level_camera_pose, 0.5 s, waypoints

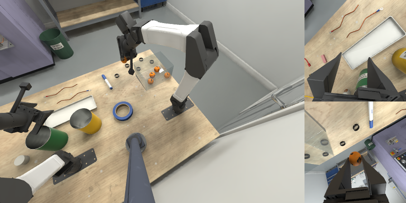R -157 469 510, -51 74 45, -85 -34 -41, 34. L -513 493 220, -16 89 43, 90 30 -30, 75. Camera 625, 0 89 46, 100 0 0
R461617378449574545415466459034 L372623305484589543590530470075

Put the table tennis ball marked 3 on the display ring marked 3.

R444635380441567544437495422032
